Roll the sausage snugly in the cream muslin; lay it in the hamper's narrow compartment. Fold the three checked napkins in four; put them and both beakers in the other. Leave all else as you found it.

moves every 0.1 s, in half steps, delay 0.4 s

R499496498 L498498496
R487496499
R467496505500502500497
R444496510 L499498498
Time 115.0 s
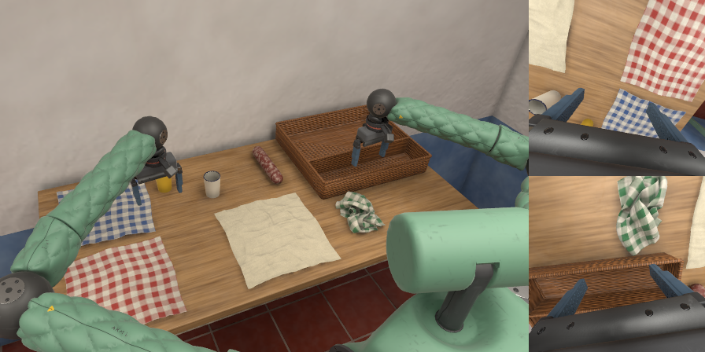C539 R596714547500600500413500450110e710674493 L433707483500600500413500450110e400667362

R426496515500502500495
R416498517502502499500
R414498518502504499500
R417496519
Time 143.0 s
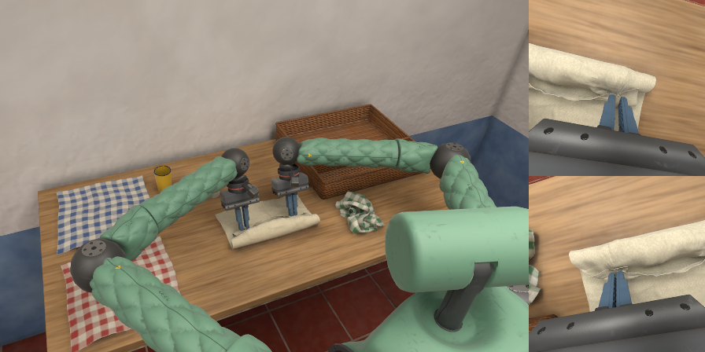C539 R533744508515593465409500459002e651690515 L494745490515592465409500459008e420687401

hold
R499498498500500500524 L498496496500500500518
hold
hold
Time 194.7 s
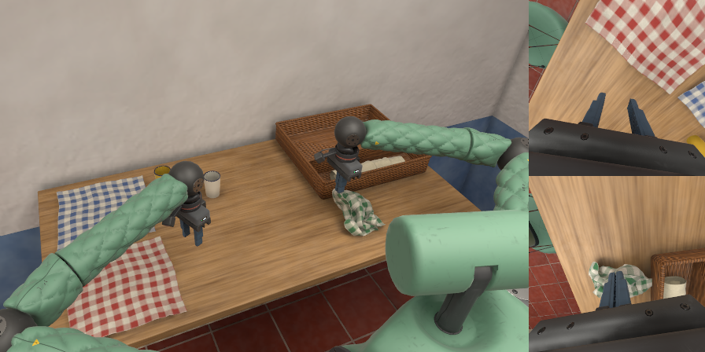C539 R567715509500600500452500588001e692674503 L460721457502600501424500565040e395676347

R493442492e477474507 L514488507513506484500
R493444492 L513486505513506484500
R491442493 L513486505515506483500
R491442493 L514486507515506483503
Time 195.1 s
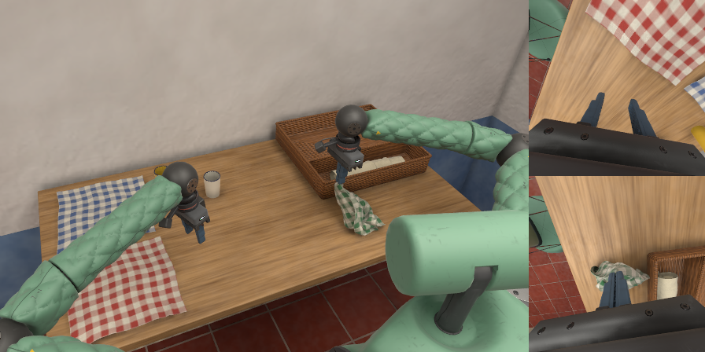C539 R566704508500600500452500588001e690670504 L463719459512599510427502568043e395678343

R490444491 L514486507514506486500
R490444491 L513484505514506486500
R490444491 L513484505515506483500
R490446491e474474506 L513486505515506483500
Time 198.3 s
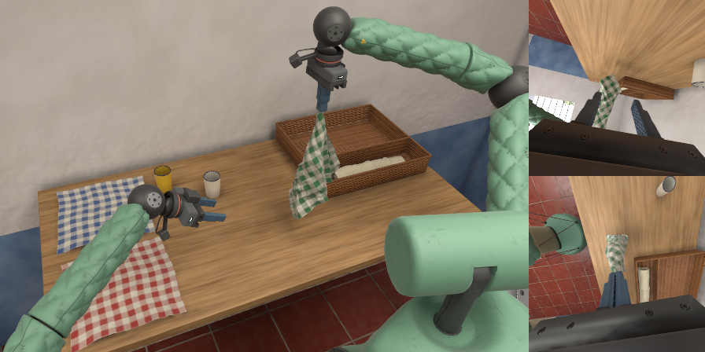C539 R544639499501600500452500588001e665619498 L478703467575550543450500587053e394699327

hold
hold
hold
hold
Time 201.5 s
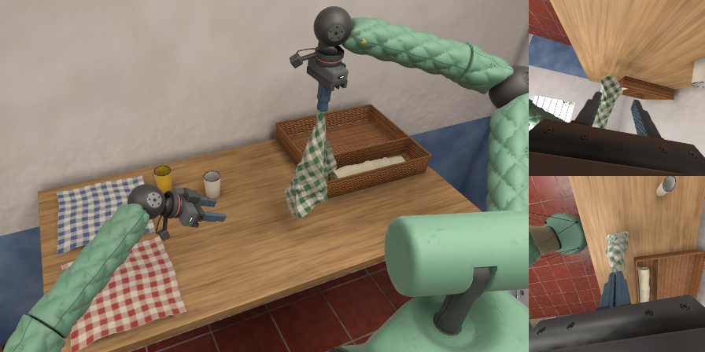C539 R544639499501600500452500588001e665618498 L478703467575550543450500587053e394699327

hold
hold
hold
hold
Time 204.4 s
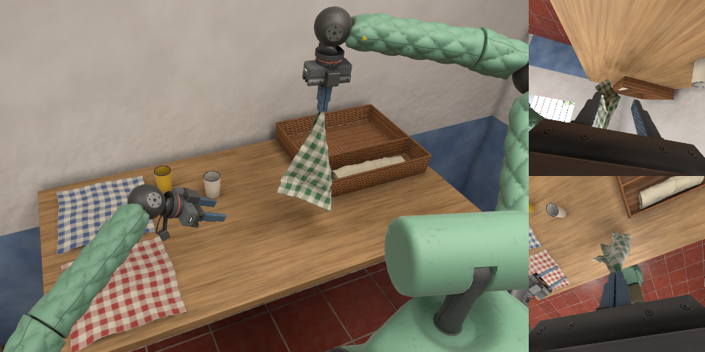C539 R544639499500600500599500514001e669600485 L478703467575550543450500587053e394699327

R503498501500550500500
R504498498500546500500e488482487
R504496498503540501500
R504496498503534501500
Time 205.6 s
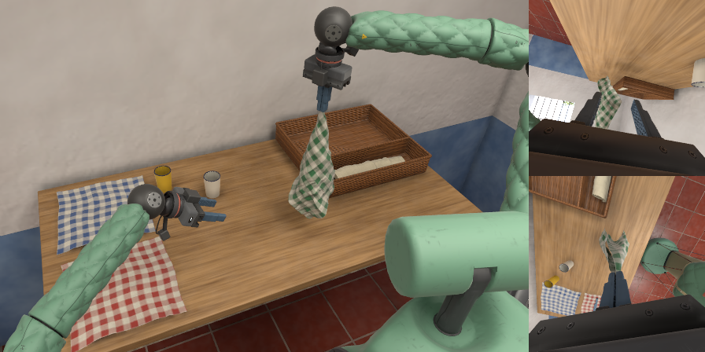C539 R544639500500600500581500441001e669591478 L478703467575550543450500587053e394700327

hold
hold
hold
hold
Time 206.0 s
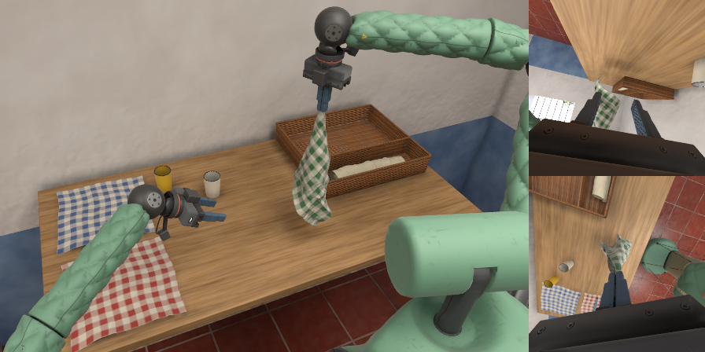C539 R544639499500600500581500442001e669591478 L478703467575550543450500587053e394700327

hold
hold
hold
hold
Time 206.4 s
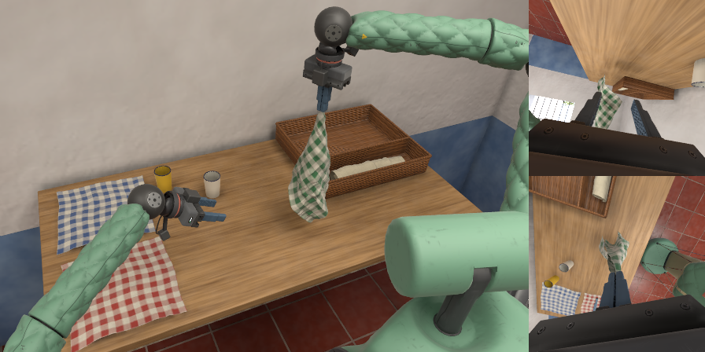C539 R544639499500600500581500442001e669591478 L478703467575550543450500587053e394700327

hold
hold
hold
hold
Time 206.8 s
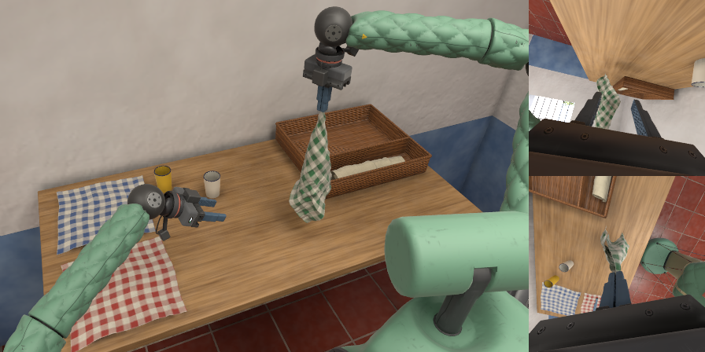C539 R544639499500600500581500442001e669591478 L478703467575550543450500587053e394700327

hold
hold
hold
hold
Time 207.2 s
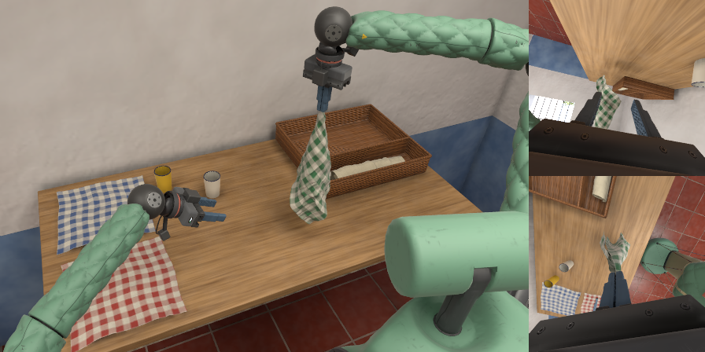C539 R544639499500600500581500442001e669591478 L478703467575550543450500587053e394700327

hold
hold
hold
hold
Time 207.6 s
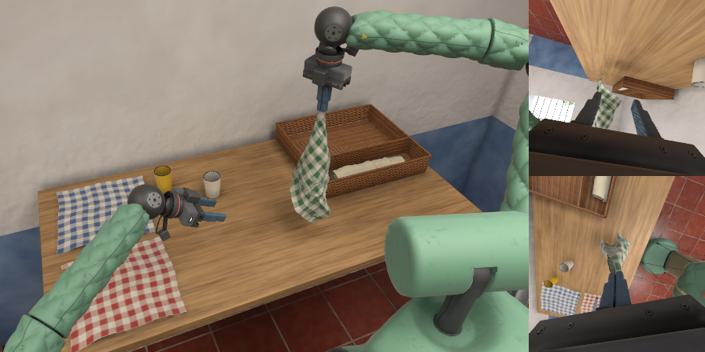C539 R544639499500600500581500442001e669591478 L478703467575550543450500587053e394700327

hold
hold
hold
hold
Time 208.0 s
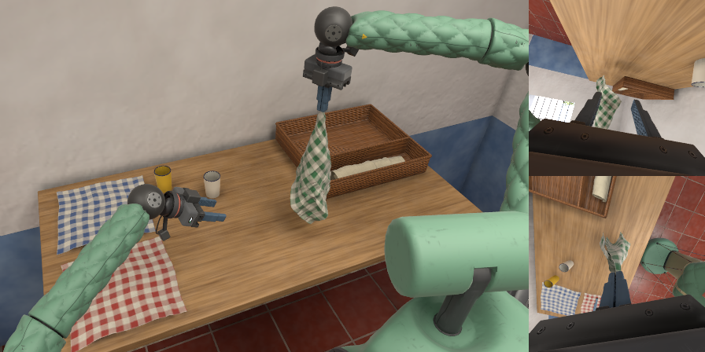C539 R544639499500600500581500442001e669591478 L478703467575550543450500587053e394700327

hold
hold
hold
hold
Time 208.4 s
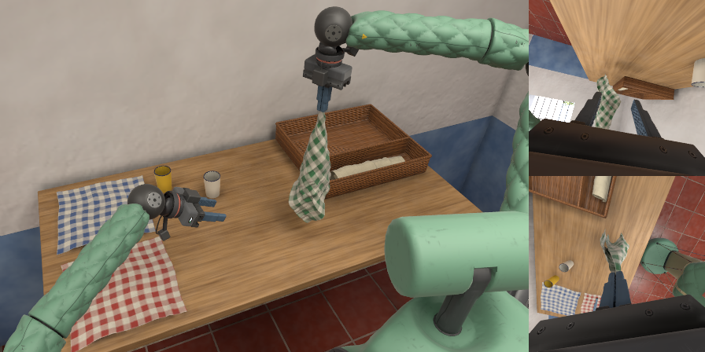C539 R544639499500600500581500442001e669591478 L478703467575550543450500587053e394700327

hold
hold
hold
hold
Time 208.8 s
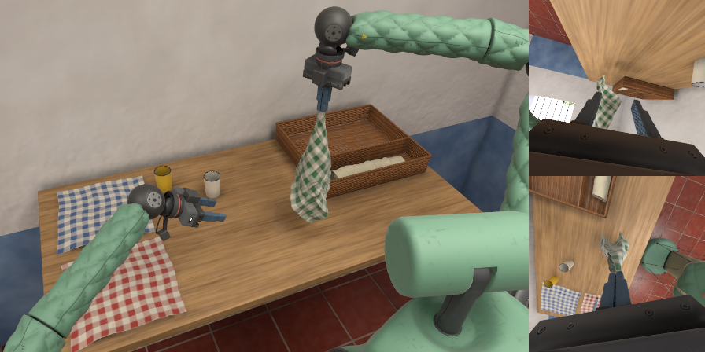C539 R544639499500600500581500442001e669591478 L478703467575550543450500587053e394700327

hold
hold
hold
hold
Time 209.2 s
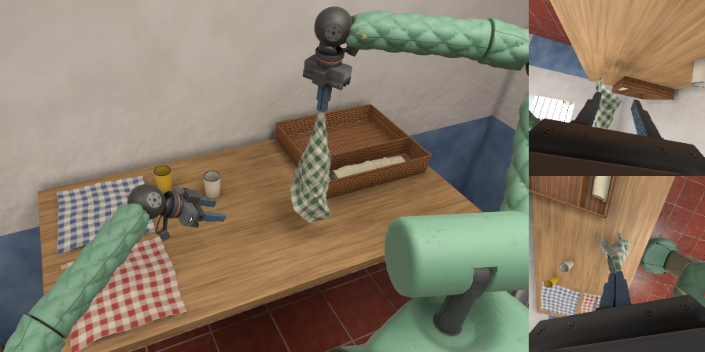C539 R544639499500600500581500442001e669591478 L478703467575550543450500587053e394700327

hold
hold
hold
hold
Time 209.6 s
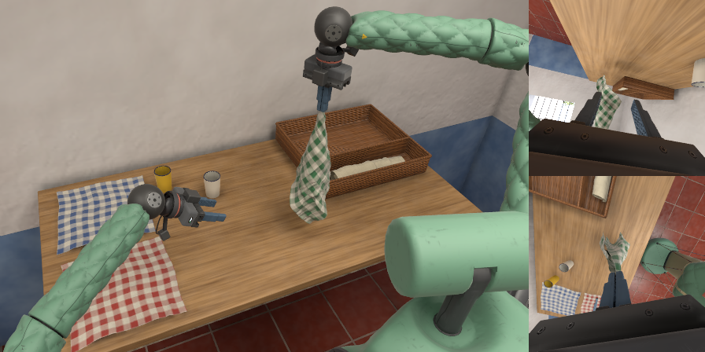C539 R544639499500600500581500442001e669591478 L478703467575550543450500587053e394700327

hold
hold
hold
hold
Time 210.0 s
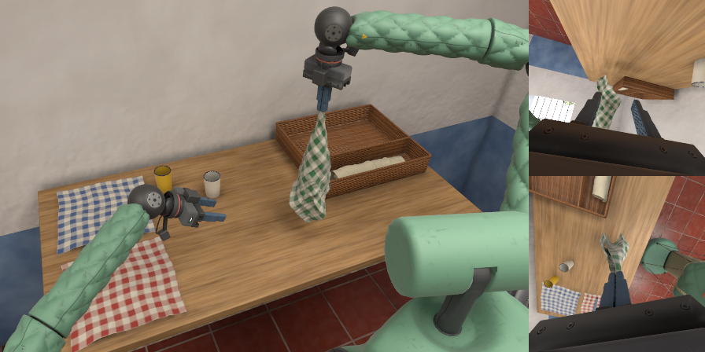C539 R544639499500600500581500442001e669591478 L478703467575550543450500587053e394700327

hold
hold
hold
hold
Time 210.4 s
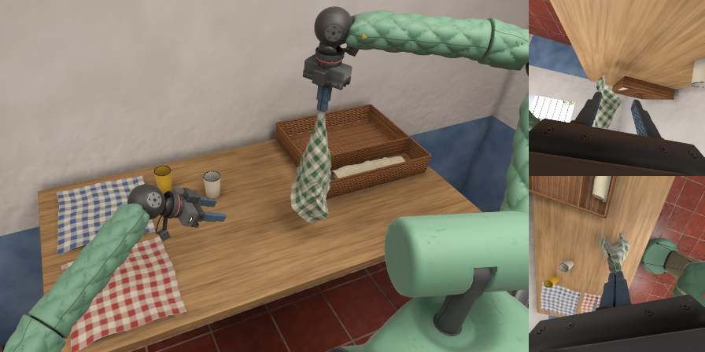C539 R544639499500600500581500442001e669591478 L478703467575550543450500587053e394700327

hold
hold
hold
hold
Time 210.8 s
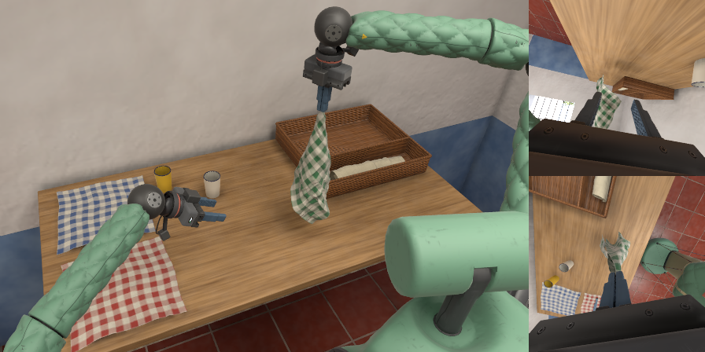C539 R544639499500600500581500442001e669591478 L478703467575550543450500587053e394700327

hold
hold
hold
hold
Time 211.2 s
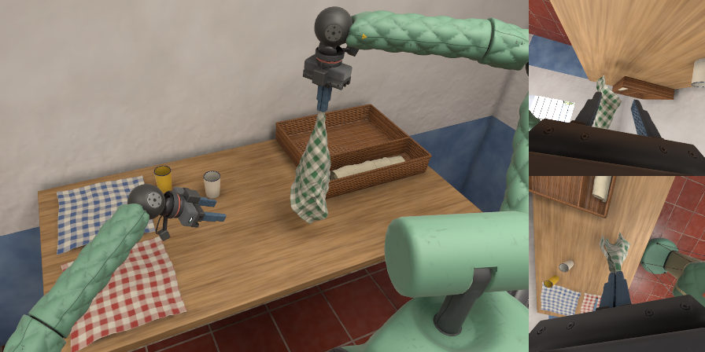C539 R544639499500600500581500442001e669591478 L478703467575550543450500587053e394700327

hold
hold
hold
hold
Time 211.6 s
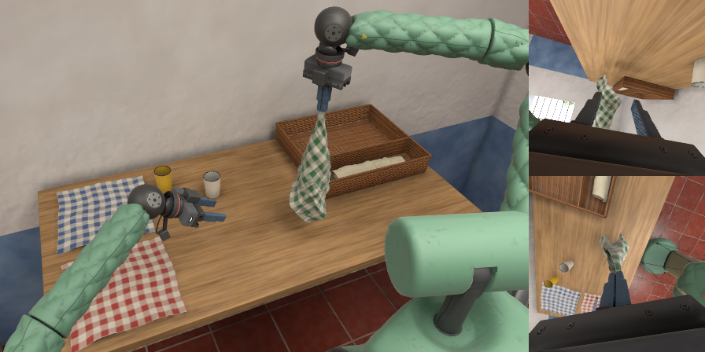C539 R544639499500600500581500442001e669591478 L478703467575550543450500587053e394700327

hold
hold
hold
hold
hold
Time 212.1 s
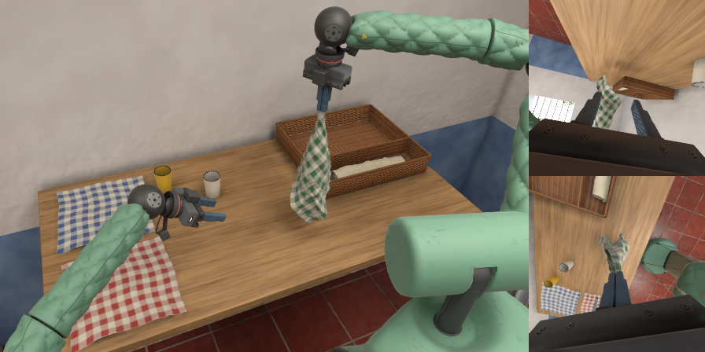C539 R544639499500600500581500442001e669591478 L478703467575550543450500587053e394700327

hold
hold
hold
hold
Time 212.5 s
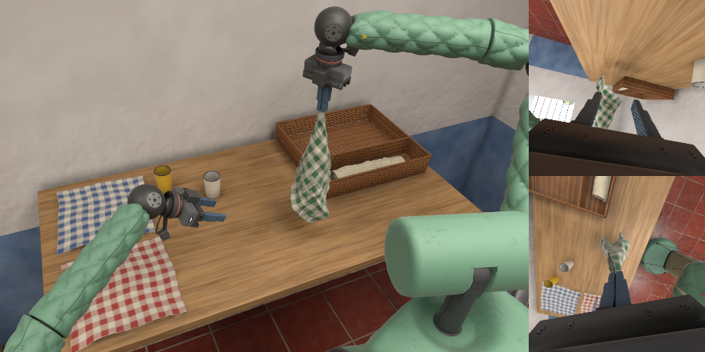C539 R544639499500600500581500442001e669591478 L478703467575550543450500587053e394700327

hold
hold
hold
hold
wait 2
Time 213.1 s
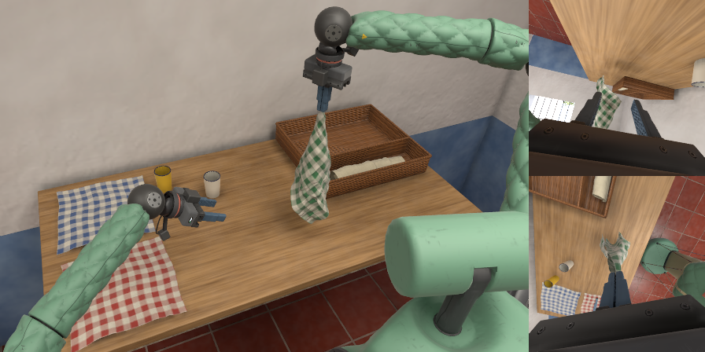C539 R544639499500600500581500442001e669591478 L478703467575550543450500587053e394700327

hold
hold
hold
hold
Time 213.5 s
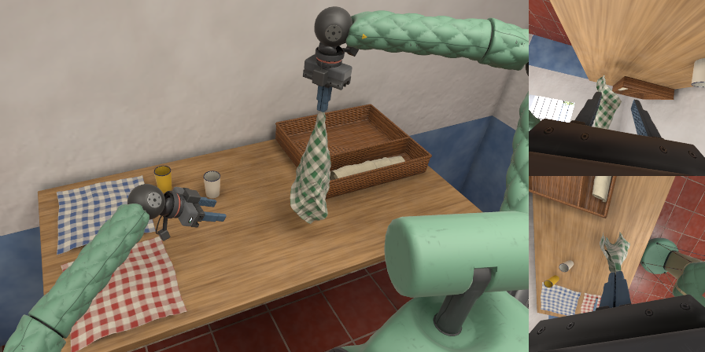C539 R544639499500600500581500442001e669591478 L478703467575550543450500587053e394700327

hold
hold
hold
hold
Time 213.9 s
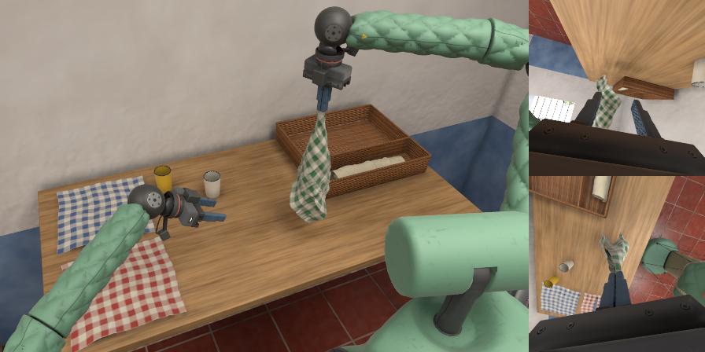C539 R544639499500600500581500442001e669591478 L478703467575550543450500587053e394700327

hold
hold
hold
hold
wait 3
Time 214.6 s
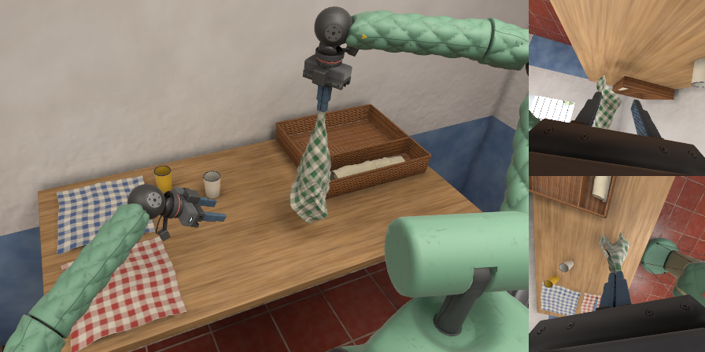C539 R544639499500600500581500442001e669591478 L478703467575550543450500587053e394700327

hold
hold
hold
hold
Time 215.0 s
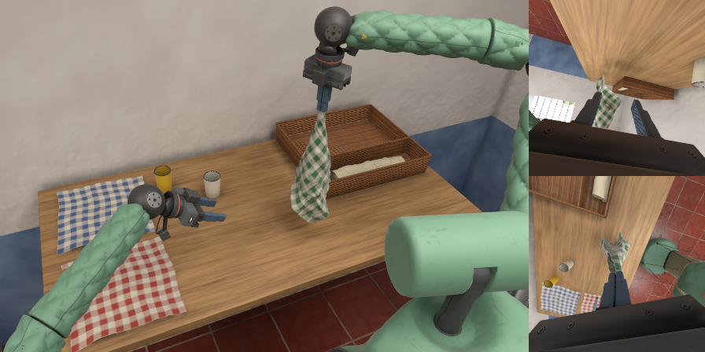C539 R544639499500600500581500442001e669591478 L478703467575550543450500587053e394700327

hold
hold
hold
hold
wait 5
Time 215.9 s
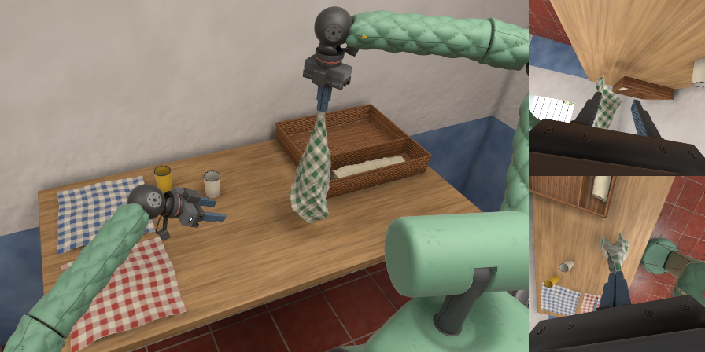C539 R544639499500600500581500442001e669591478 L478703467575550543450500587053e394700327

hold
hold
hold
hold
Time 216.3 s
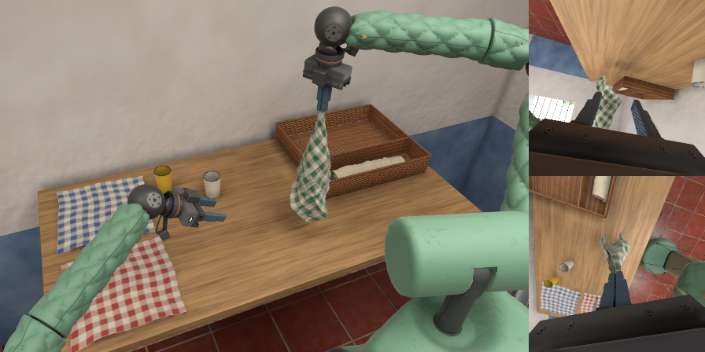C539 R544639499500600500581500442001e669591478 L478703467575550543450500587053e394700327

R504496498500498500500
R504496498500496500500
R504498498500494500500
R504498498500492500500
R504498498500492500500
R504498498500492500500
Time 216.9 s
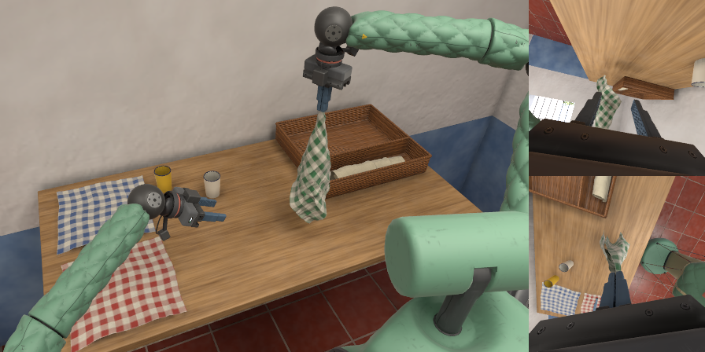C539 R544639499500600500582500442001e669592478 L478703467575550543450500587053e394700327

R504496498500490500500
R502496499501488502500
R503498501501486502500
R504500500500486500500
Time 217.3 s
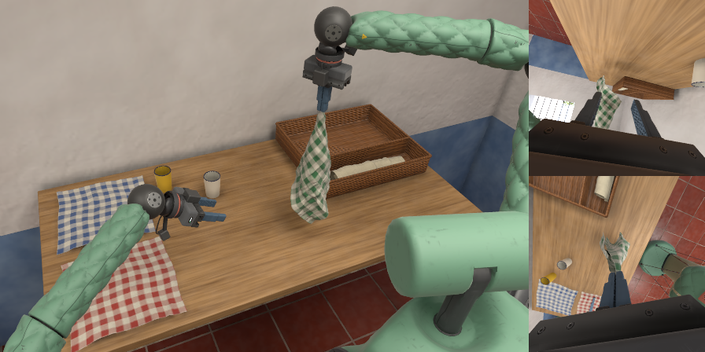C539 R544639499500600500585500447001e669592479 L478703467575550543450500587053e394700327

R504498498500484500500
R504496498500480500500
R504496498500478500500
R504498498500476500500
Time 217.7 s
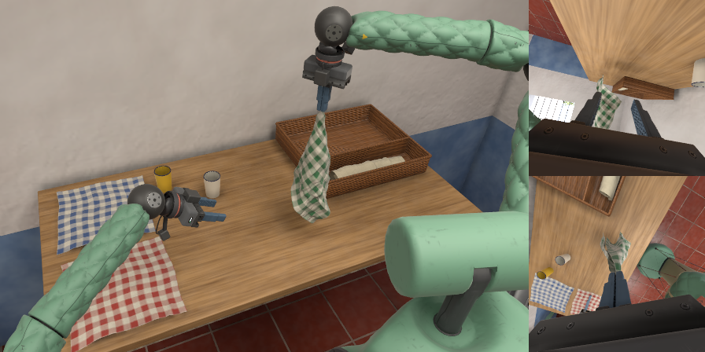C539 R544639499500600500589500455001e669594480 L478703467575550543450500587053e394700327

R504498498500474500500e488510513
R504498498500472500500
R504498498500470500500
R504498500500468500500
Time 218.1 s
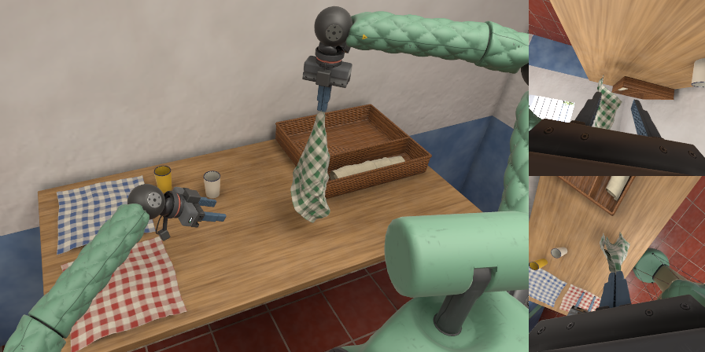C539 R544639499500600500595500469001e669596481 L478703467575550543450500587053e394700327

R504498500500468500500
R502498499498466501500
R502498499498466501500e488514513
R504496498500464500500
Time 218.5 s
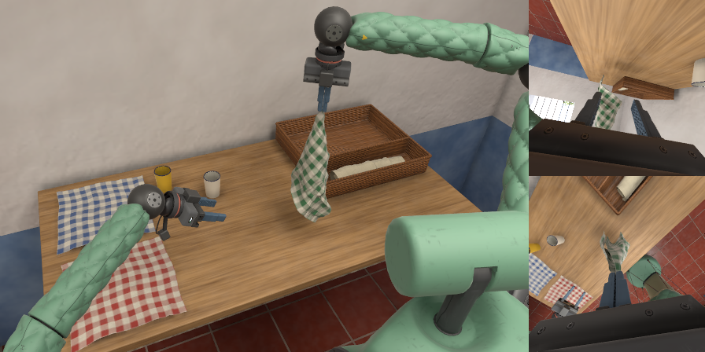C539 R544639499500600500600500490001e669598483 L478703467575550543450500587053e394700327

R503496497500464500500
R504498498500464500500
R504498500501464502500
R504498498501464502500
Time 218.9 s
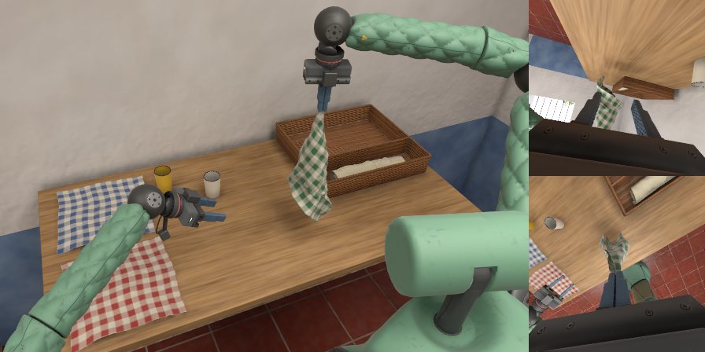C539 R544639500500600499599500516001e669601485 L478703467575550543450500587053e394700327

R504498498500464500500e488512513
R504498498500466500500
R504496498500466500500
R504498498500468500500
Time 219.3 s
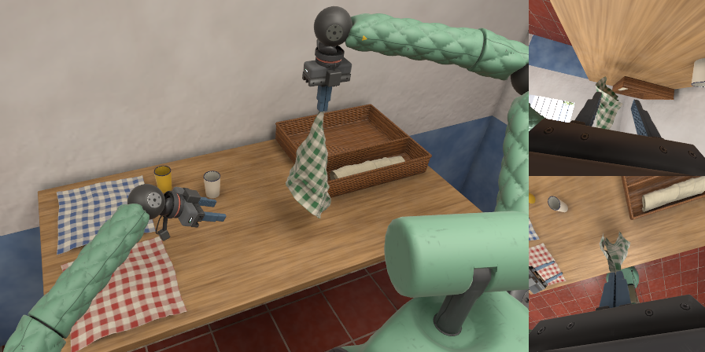C539 R544639499500600500591500542001e669604488 L478703467575550543450500587053e394700327

R502498499500470500500
R502498499500472500500
R504496498500472500500
R504498498500476500500
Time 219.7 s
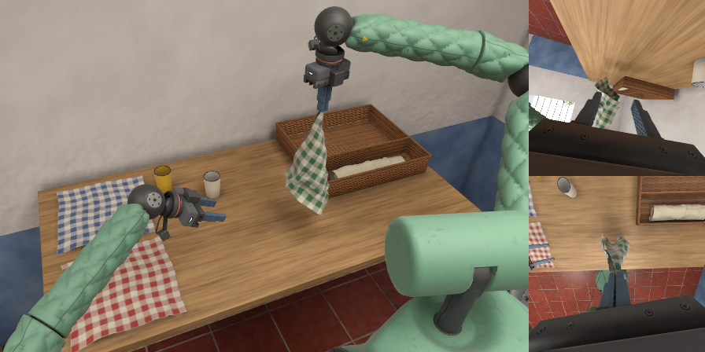C539 R544639499500600500577500564001e668606490 L478703467575550543450500587053e394699327

R504498498500476500500e490508508
R504498498500478500500
R504496498501482502500
R504498498500484500500
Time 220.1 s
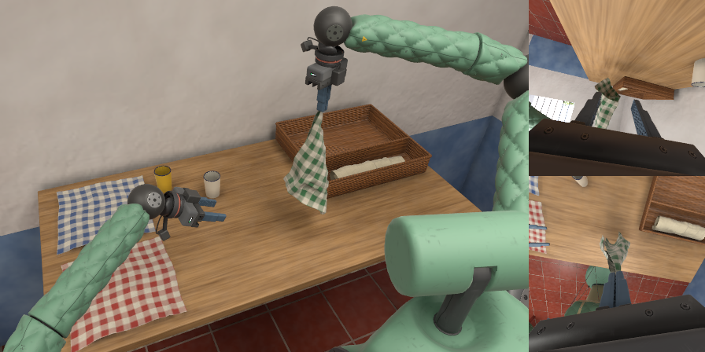C539 R544639499500600500562500578001e668608491 L478703467575550543450500587053e394699327

R504498498500486500500
R502498499500488500500
R502498499500488500500
R504498498500490500500
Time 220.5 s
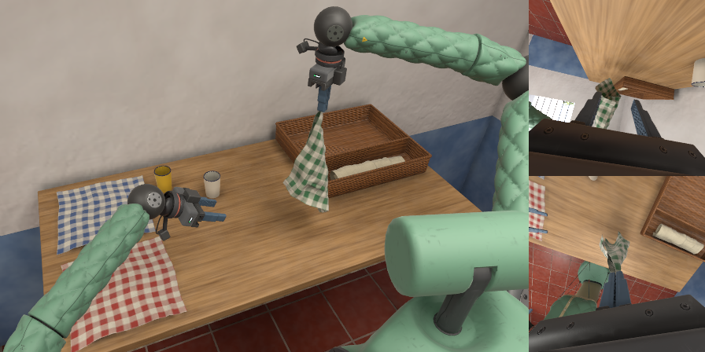C539 R544639499500600500550500587001e668609492 L478703467575550543450500587053e394699327

R504498498500492500500
R504496498500494500500
R504496498500494500500
hold
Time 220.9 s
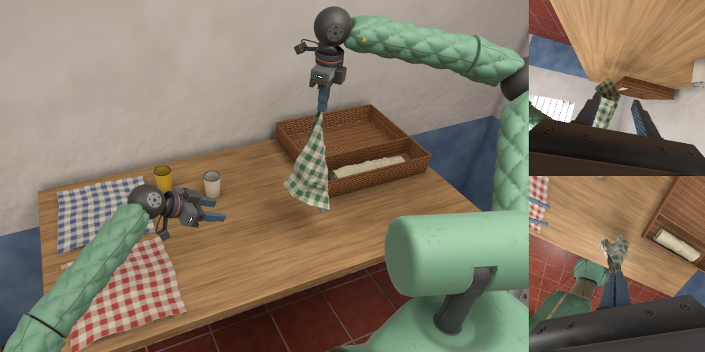C539 R544639499501600500541500591001e668610493 L478703467575550543450500587053e394699327

R504498498501496502500
hold
hold
hold
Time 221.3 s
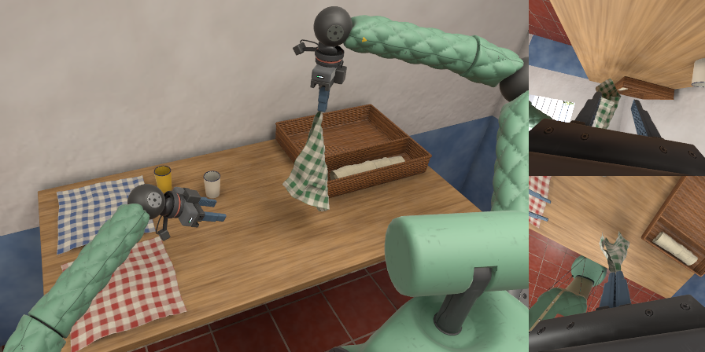C539 R544639499501600500537500593001e667611493 L478703467575550543450500587053e394699327

R502498499
hold
hold
hold
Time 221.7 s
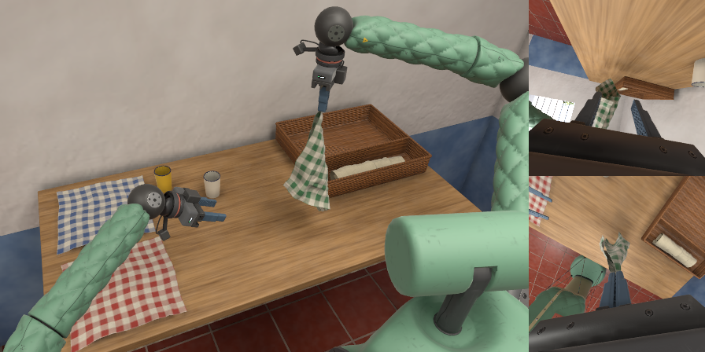C539 R544639499500600500536500593001e668611493 L478703467575550543450500587053e394699327

R504498500500498500500 L508496499
R504498498500496500500 L515494500
R504498498500496500500 L523494499
R504496498500494500500 L526494500
R504496498500492500500 L528492499
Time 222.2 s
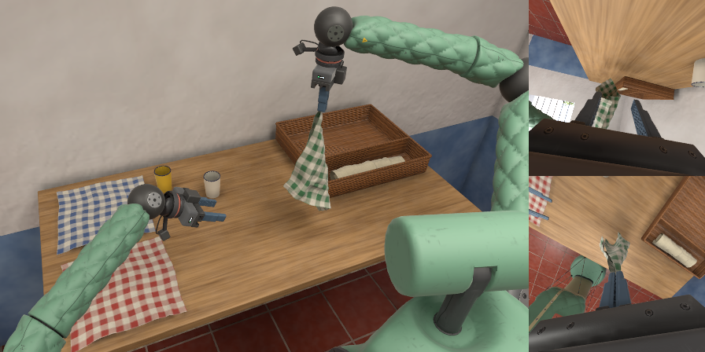C539 R544639499500600500535500594001e668611493 L478703467575550543450500587053e394699327

R504498498498492501500 L529492501
R504498498498490501500 L529494501501500497500e501500519
R503498501500488500500 L528494499501500497497
R502496499500486500500 L525492498
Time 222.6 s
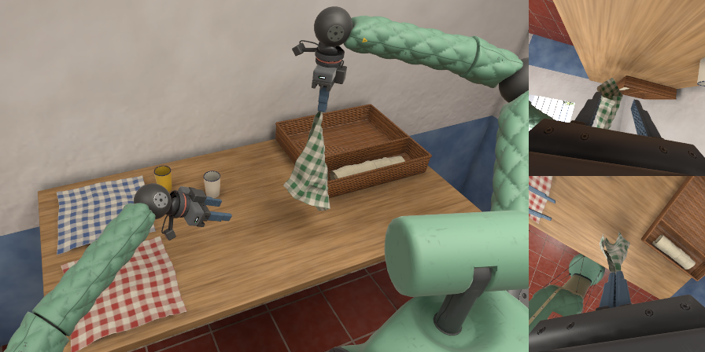C539 R544639499500600500531500595001e667612493 L483702467575550543450500587053e395699330

R503496497500484500500e489504505 L528492499
R504498498501480502500 L529492501
R504498498501478502500 L529492501
R502498499500476500500 L528494499
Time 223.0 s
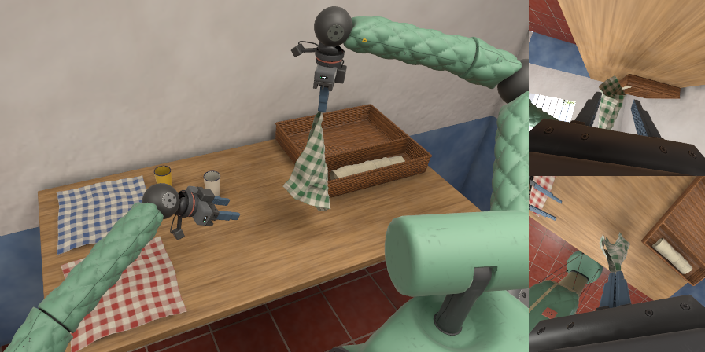C539 R544639499500600499523500597001e667613494 L488701468576549543450500587050e395699332

R502498499500476500500 L528494499500500500497
R502498499500474500500 L526494500
R504496498500470500500 L526492500
R503496497500468500500e489510509 L528492499
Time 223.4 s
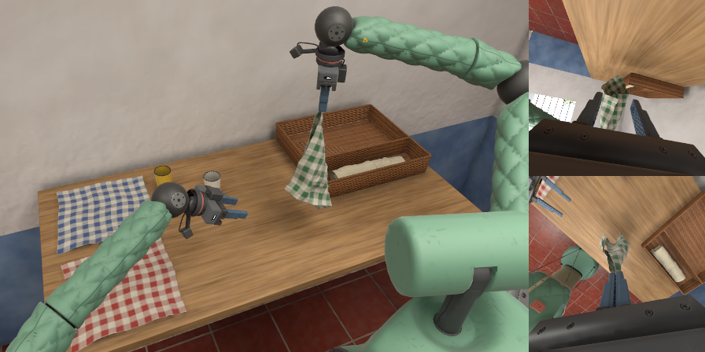C539 R544639499500600500507500600001e667614495 L494700468576549543450500587050e395698335

R503498497500468500500 L528492499502500499500
R504498498500468500500 L528494499
R502498499500468500500 L526494500500500500497
R502498499500468500500 L527492502e504500524
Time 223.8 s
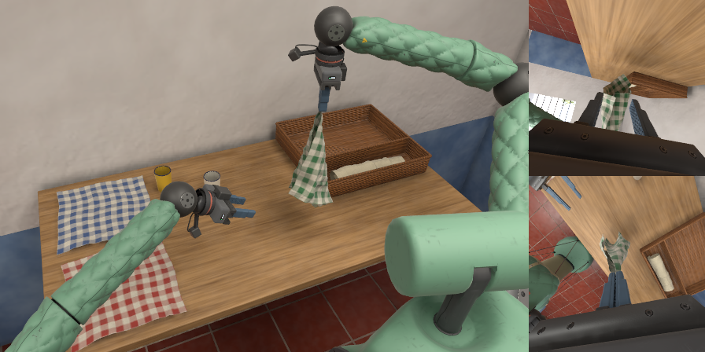C539 R544639500500600500485500599001e666616496 L499700468576549543450500587047e395698338

R502498499500468500500 L526492500e503498523
R504496498500470500500 L528494499e502500521
R503496497500470500500 L530494499e503502523
R501496497500472500500 L528492499502500499500e505502524
